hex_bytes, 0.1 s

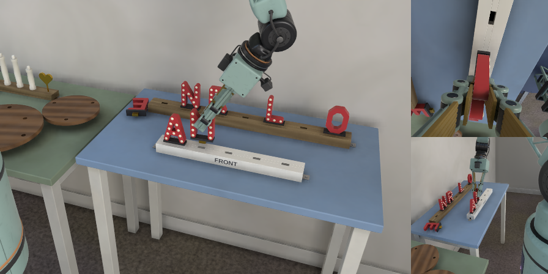R 11 615 1033, -50 86 14, -27 0 -96, 18. Camera 1495, 1 54 84, 100 -3 0

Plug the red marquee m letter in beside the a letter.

80480780580C7FF80BFFC
